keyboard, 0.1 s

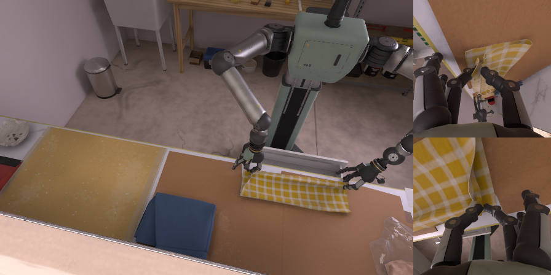R 219 1087 637, -3 99 -13, -91 3 42, 0, tips 0 -8 146, 23 78 145, 0 9 148, -23 78 145. L 653 1081 548, -55 82 -17, -21 -33 -92, 0, tips 0 6 145, 23 -77 145, 0 -9 148, -23 -77 145. Base. Camera 1979, 0 79 61, 100 -1 0

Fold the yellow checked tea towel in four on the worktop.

R> f2 L> d1 f1 s1
